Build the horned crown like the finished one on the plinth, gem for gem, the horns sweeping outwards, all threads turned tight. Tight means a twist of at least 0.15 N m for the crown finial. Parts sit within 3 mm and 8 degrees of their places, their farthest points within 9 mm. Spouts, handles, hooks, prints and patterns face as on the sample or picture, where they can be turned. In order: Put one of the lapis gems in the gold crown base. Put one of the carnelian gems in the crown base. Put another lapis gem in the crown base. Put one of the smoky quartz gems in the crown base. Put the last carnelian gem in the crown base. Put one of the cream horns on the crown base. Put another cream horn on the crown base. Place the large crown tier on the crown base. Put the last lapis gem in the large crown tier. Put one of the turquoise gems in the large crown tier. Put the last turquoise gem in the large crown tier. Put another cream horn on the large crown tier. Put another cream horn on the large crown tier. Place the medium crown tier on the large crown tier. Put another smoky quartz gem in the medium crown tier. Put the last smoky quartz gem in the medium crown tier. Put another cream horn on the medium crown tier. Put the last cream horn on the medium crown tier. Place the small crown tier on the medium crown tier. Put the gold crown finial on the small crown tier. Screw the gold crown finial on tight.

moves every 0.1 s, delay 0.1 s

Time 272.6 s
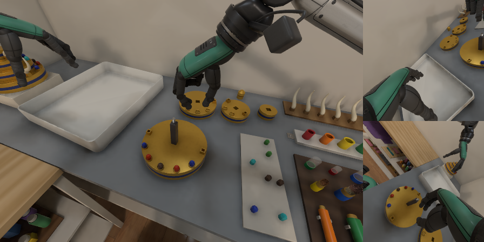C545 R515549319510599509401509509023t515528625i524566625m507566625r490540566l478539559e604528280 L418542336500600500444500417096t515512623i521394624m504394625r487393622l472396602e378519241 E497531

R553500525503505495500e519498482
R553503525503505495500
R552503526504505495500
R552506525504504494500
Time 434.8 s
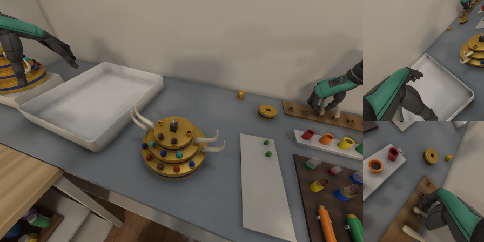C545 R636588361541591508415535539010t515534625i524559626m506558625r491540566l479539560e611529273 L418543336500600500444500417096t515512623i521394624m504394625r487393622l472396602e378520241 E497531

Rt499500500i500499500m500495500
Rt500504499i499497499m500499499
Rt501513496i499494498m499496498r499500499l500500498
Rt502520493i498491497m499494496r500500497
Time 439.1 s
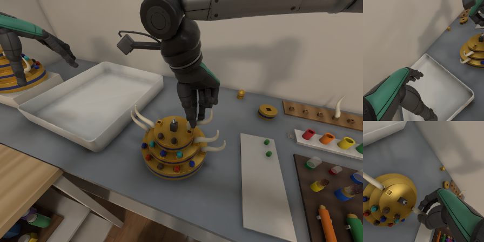C545 R509559311511589455544536582006t515536624i524557625m506556625r490543556l478542551e574498287 L418542335500600500444500417096t515512623i521394624m504394625r487393622l472396602e378520241 E497531

R501507500498503498500
R500506500499502498500
hold
R500501499500500499500t504521492
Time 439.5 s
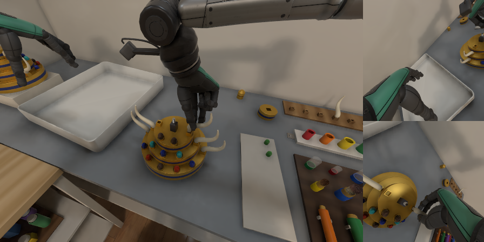C545 R509562311512587453548536580006t515536624i524557625m506556625r490543556l478542551e572499288 L418542335500600500444500417096t515512623i521394624m504394625r487393622l472396602e378520241 E497531

hold
hold
hold
R499502500499501498500e494497500
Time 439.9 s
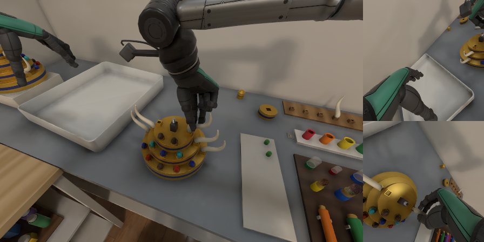C545 R509562311513587453548536580006t516536624i524557625m506556625r490543556l478542551e572499289 L418542335500600500444500417096t515512623i521394624m504394625r487393622l472396602e378520241 E497531

R498504501498502495500e487494500
R497505501498502494500e483493500
R498506500498502494500e486495500
R499508500498502495500e487496500
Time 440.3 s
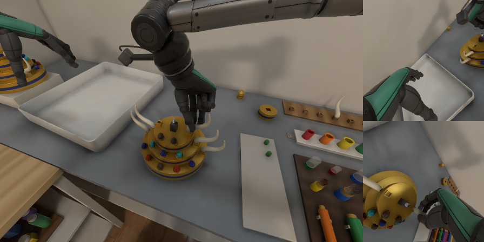C545 R509563311518585450553535578006t515536624i524556625m506556625r490543556l478542551e567497289 L418542336500600500444500417096t515512623i521394624m504394625r487393622l472396602e378520242 E497531

R498509501498502496500e487497500
R498510501498502496500e486497500
R497509500499502496500e485497500
R498506500499501497500
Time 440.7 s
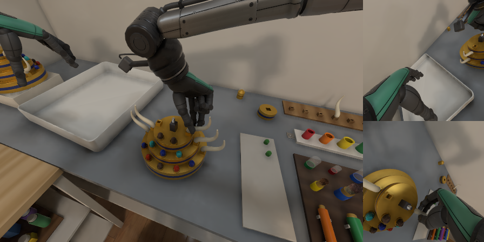C545 R509565312521583448557533575006t513535624i523555625m506556625r490543556l478542551e561495288 L418542336500600500444500417096t515512623i521394624m504394625r487393622l472396602e378520242 E497531

Rt507522492i498493498
hold
hold
hold
R500501499502497505500t509522492
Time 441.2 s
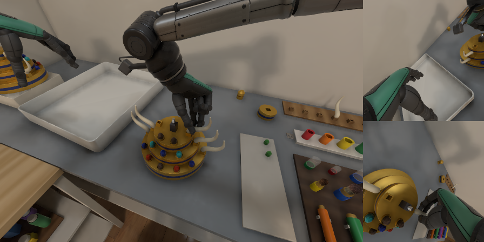C545 R508566312522582447558533575006t512535624i523555625m506556625r490543556l478542551e560495288 L418542336500600500444500417096t515512623i521394624m504394625r487393622l472396602e378520242 E497531

R501498498504495511500t507517494i500495498m500492496
R502497498504495512500t502506499i500498499m500497499
R502497498503497509500t499499500i500499500m500501500
R501497499502498504500t498498500i499500500
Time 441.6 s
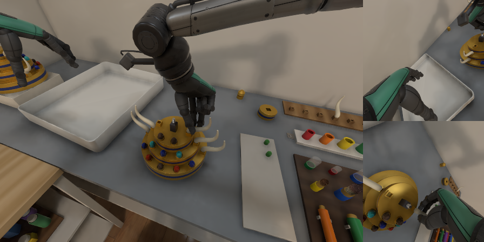C545 R509565311514586452549536579007t514534625i524557626m507556625r490543556l478542551e569494287 L418542336500600500444500417096t515512623i521394624m504394625r487393622l472396602e378520241 E497531

Rt498498500i499500500m500502500
Rt499498500i499501499m500503500
Rt500495499i500506499m500506500r500499501l500499501
Rt501496500i500507499m500506500r500499502
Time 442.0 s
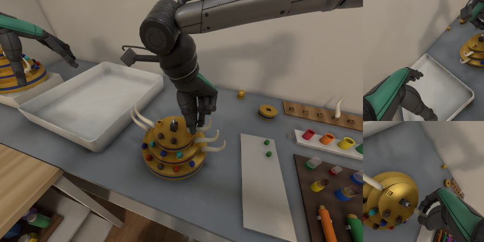C545 R509564311513587453548536580011t512532625i523558626m506558625r490543556l478542551e570494286 L418542336500600500444500417096t515512623i521394624m504394625r487393622l472396602e378520241 E497531

Rt502498500i501505500r500498506l501498505
Rr500499504l501499504
Rr500497504l501499506
Rr500498503
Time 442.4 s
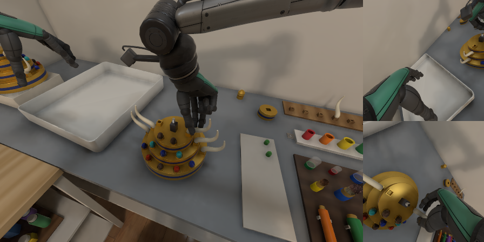C545 R509564311513587453548536580021t514529625i523564625m506564625r490541560l478540555e570494286 L418542336500600500444500417096t515512623i521394624m504394625r487393622l472396602e378520241 E497531

R501501500r500499503l500499504
Rr500500502l500500502
Rl500500501
Rr500501501
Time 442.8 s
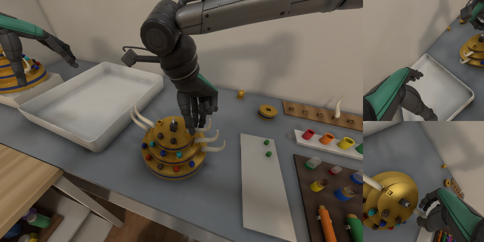C545 R509565311513587453548536580020t514529625i523564625m506564625r490539564l478539559e570494286 L418542336500600500444500417096t515512623i521394624m504394625r487393622l472396602e378520241 E497531

Rr500501501
Rr500501501
R500495499r500500501
R500486499
R506476502
R516469505500498500500
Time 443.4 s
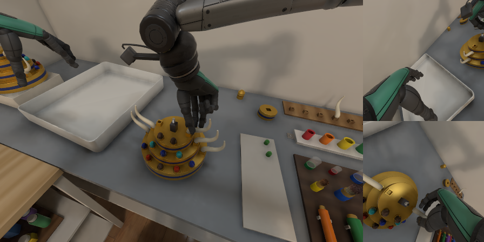C545 R509561311513587453548536580020t514529625i523564625m506564625r490540566l478539559e571493285 L418542336500600500444500417096t515512623i521394624m504394625r487393622l472396602e378520241 E497531

R531474510500496500500t501498500i500502500m500502500e526492487
R545490514500494500500e536499486
R554504517500493500500e542507486
R557509517500492500500e543513486
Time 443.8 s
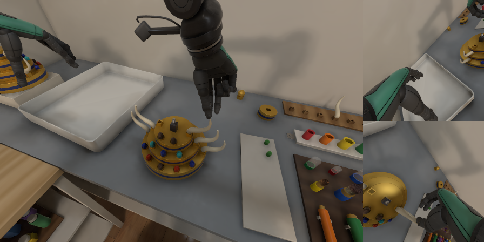C545 R520553315515588454544536582023t515528625i523565625m506566625r490540566l478539559e580491281 L418542336500600500444500417096t515512623i521394624m504394625r487393622l472396602e378520242 E497531

R557508517500492500500e540513484
R557509517500492499500e537514483
R556509517500491499500e534515482
R556509517500490499500e533516480
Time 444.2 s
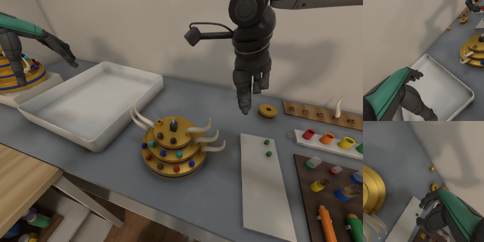C545 R546557323520587456533536587024t515527625i524566625m506566625r490540566l478539559e600498273 L418542335500600500444500417096t515512623i521394624m504394625r487393622l472396602e378520241 E497531

R556509517501488500500e531517479
R556509517501487500500e529517478
R555509516501485499500e526519479
R555510515501483499500e523519479
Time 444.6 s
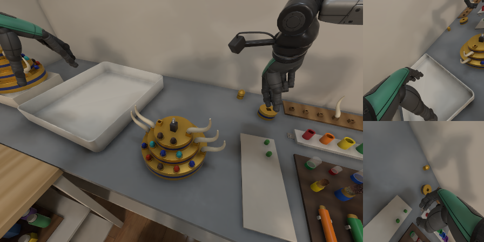C545 R569561331527588460518536592024t515527625i524566625m506566625r490540566l478539559e612505265 L418542336500600500444500417096t515512623i521394624m504394625r487393622l472396602e378520241 E497531

R554509515501481499500e521518478
R552508515501480499500e519522480
R549508514500480499500
R546508512500480500500
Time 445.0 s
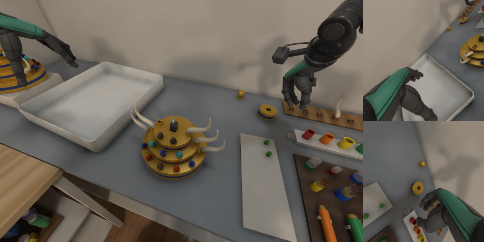C545 R591565338537588470493535594024t515527625i524566625m506566625r490540566l478539559e620513257 L418542335500600500444500417096t515512623i521394624m504394625r487393622l472396602e378520241 E497531

R543507512501480500500
R539506510501480499500
R536506509500481499500
R533505509500482499500
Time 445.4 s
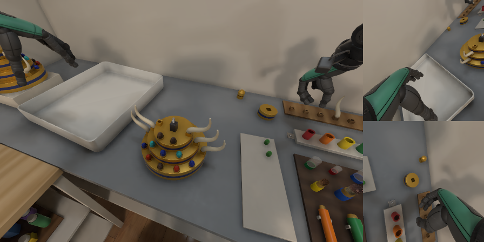C545 R608568343544588482468534588024t515527625i524566625m506566625r490540566l478539559e623518252 L418542335500600500444500417096t515512623i521394624m504394625r487393622l472396602e378519241 E497531

R532506509501482500500
R533506508501481500500
R536507508500481500500
R537507509500480499500
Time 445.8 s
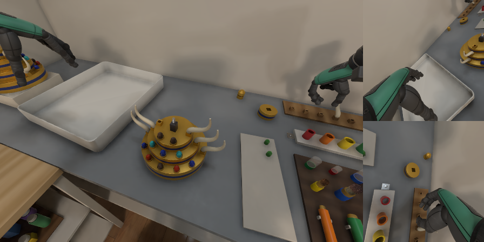C545 R622570347547588494447534578024t515527625i524566625m506566625r490540566l478539559e624521251 L418542335500600500444500417096t515512623i521394624m504394625r487393622l472396602e378520241 E497531

R537509510501479499500e498500507
R538510510501479500500e496498511
R538511509501479500500
R537514509500479499500
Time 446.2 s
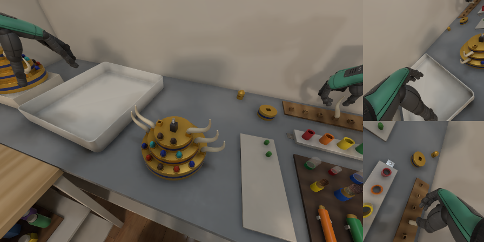C545 R637574352547588508427533560024t515527625i524566625m506566625r490540566l478539559e622521255 L418542336500600500444500417096t515512623i521394624m504394625r487393622l472396602e378520242 E497531

R531517508500482499500
R520519505500488499500
R510515502
R504507501501498499500
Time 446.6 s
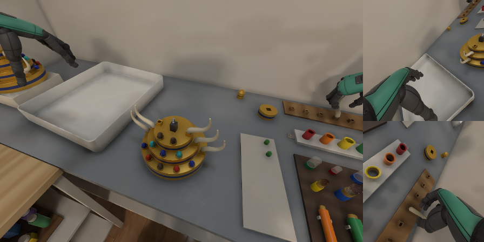C546 R647580355545587518417534544024t515527625i524566625m506566625r490540566l478539559e619523261 L418542335500600500444500417096t515512623i521394624m504394625r487393622l472396602e378519241 E497531

hold
R500499500500500500500
hold
hold
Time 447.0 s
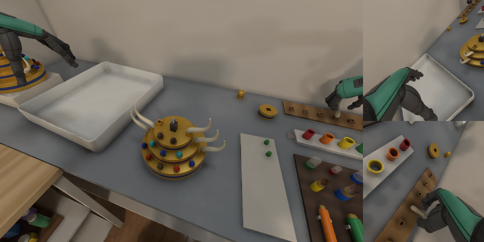C545 R648582356545587519417534543024t515527625i524566625m506566625r490540566l478539559e618524263 L418542335500600500444500417096t515512623i521394624m504394625r487393622l472396602e378520241 E497531

R500500499
hold
hold
hold
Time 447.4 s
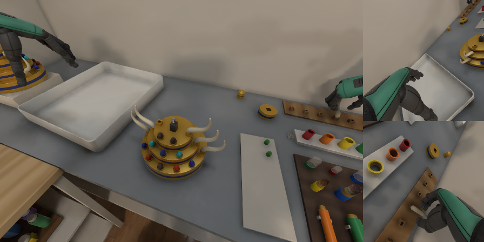C545 R648582356545587519417534543024t515527625i524566625m506566625r490540566l478539559e619524262 L418542335500600500444500417096t515512623i521394624m504394625r487393622l472396602e378520241 E497531

R500505501
R500510501t500504500i500498500m500497500
R500513501t500506500i500496500m500495500
R500512500t500506500m500495500
Rt500505500i500496500m500494500
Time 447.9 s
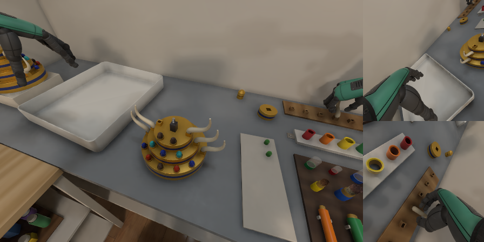C545 R648586356545587519417534543017t515531625i524563625m506563626r490540566l478539559e618526263 L418542335500600500444500417096t515512623i521394624m504394625r487393622l472396602e378520241 E497531

R500502499t500505500i500496500m500494500
Rt500505500i500496500m500494500
Ri500496500
R500500500t500500499i500495500m500500499
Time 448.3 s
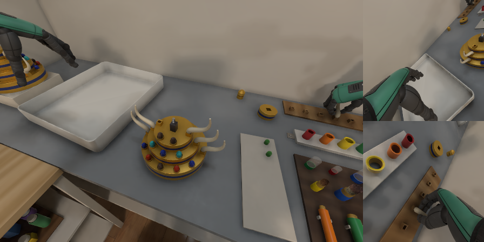C545 R648587356545587519417534543009t515535625i524560625m506558626r490540566l478539559e618526263 L418542335500600500444500417096t515512623i521394624m504394625r487393622l472396602e378520241 E497531

Rt500507498i500499499m500496498
Rt501515495i499496498m499493497r500501498l501500498
Rt502522492i498494497m499490496r500500497
Rt502522492i498491497m499489495l501500497
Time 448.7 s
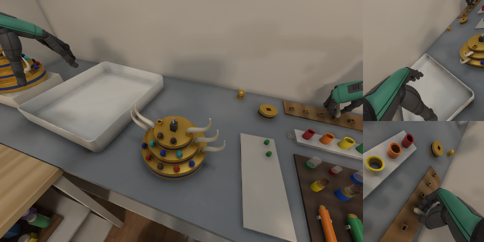C545 R648588356545587519417534543007t515536625i524558625m506557626r490540565l479539558e618526263 L418542335500600500444500417096t515512623i521394624m504394625r487393622l472396602e378520241 E497531

Rr500500497
Rr500500497l500500498
R500495500l500500498
R500487500r500500497l500500498
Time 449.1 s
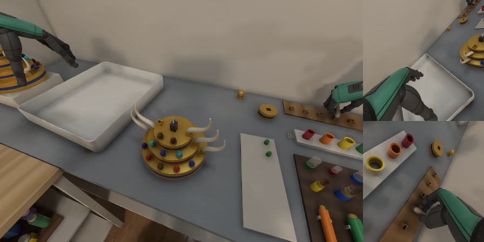C545 R648587356545587519417534543006t515537624i523558625m506557626r491540561l479539556e618526263 L418542335500600500444500417096t515512623i521394624m504394625r487393622l472396602e378520241 E497531

R496475499500499500500
R489463497500496500500r500501497l500501498
R478462494501491500500
R465469491501485500500e510489480
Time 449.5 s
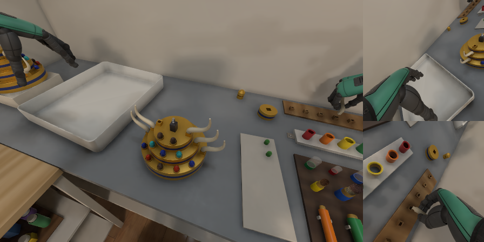C546 R646579356545587520416534541006t515537624i523558625m506557626r491540559l479540554e619523261 L418542335500600500444500417096t515512623i521394624m504394625r487393622l472396602e378519241 E497531

R457479489500481500500r499501499l500501498
R453483489500480501500
R453486489500480501500
R453486489500480501500t502520492r500501499
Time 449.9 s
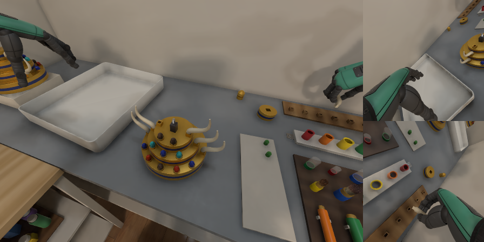C545 R630569352539587531408534521006t515537624i523558625m506557626r490541557l478541551e623521254 L418543336500600500444500417096t515512623i521394624m504394625r487393622l472396602e378520242 E497531

R453485489500480501500
R453485489501480501500
R452485489501480501500
R452486489500480501500e499493501 Le499500500
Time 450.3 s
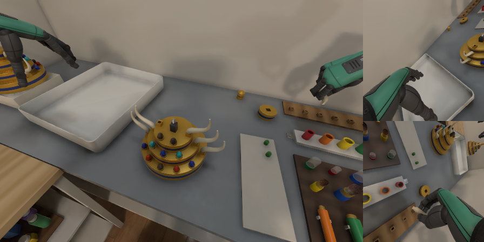C545 R611563348529586542406534495006t515537624i523558625m506557626r490542556l478541551e624521251 L418543336500600500444500417096t515512623i521394624m504394625r487393622l472396602e378520242 E497531

R451486489500481501500
R449486489500481501500
R448488488500481500500
R447488489500482500500
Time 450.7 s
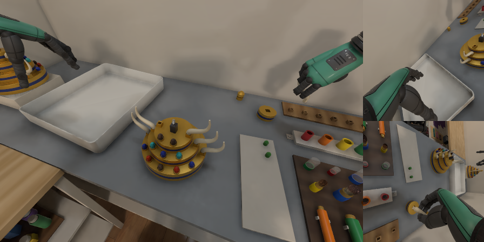C545 R588557343514586549412534467006t515537624i523558625m506557626r490542556l478541551e623519253 L418543336500600500444500417096t515512623i521394624m504394625r487393622l472396602e378520242 E497531

R446489489500483501500e492491512
R445490488501484501500e491488513
R445492488501485501500e490489514 Le500499499
R445493488500486501500e488489517
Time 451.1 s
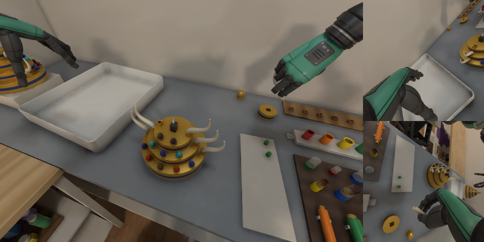C545 R568552338504586551421534450006t515537624i523558625m506557626r490542556l478541551e621515256 L418542335500600500444500417096t515512623i521394624m504394625r487393622l472396602e378520242 E497531

R445494489500488501500e486489519
R445496489500489501500e484489520
R444497489501490501500e481489522
R444499489500491501500e480488521
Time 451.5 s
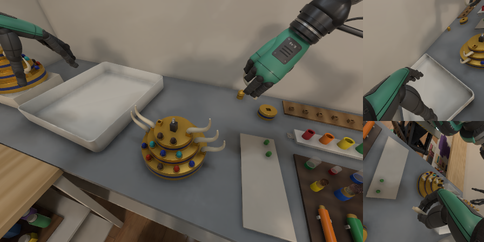C545 R543550333493585551432534435006t515537624i523558625m506557626r490542556l478541551e613509266 L418542335500600500444500417096t515512623i521394624m504394625r487393622l472396602e378519241 E497531

R444499488500492501500
R444501488500493501500
R444502488501493501500e472491523
R444503489501494501500e469489522
